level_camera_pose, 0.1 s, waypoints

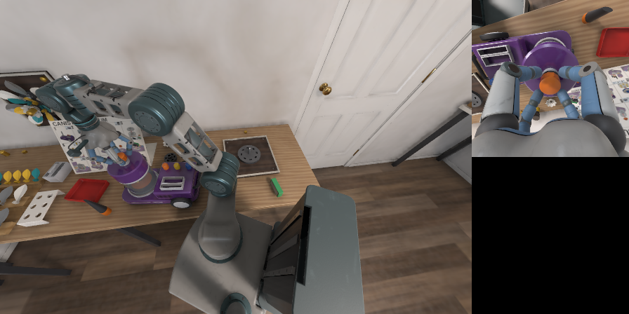R -466 492 388, 0 100 -1, -63 0 78, 49, tips 0 -34 157, 34 0 158, 0 34 157, -34 0 157. Base. Head -69 52. Camera 777, 0 79 62, 100 0 0
R383623347500600499437500578049t500500500i500500500m500500500r500500500 B500500500 E500500

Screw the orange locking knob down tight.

R384623347500600499407500538049t500500499i500500499m500500501
